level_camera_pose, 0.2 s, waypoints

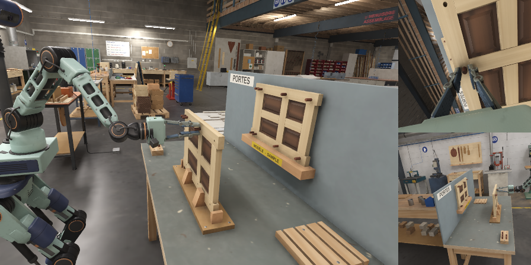R -9 251 854, 95 0 30, 0 100 0, 22. Base. Camera 564, 1 30 95, 100 -4 0
R498563464595500530500600500022 B500500500

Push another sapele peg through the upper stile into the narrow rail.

R493563462595501530499600500022
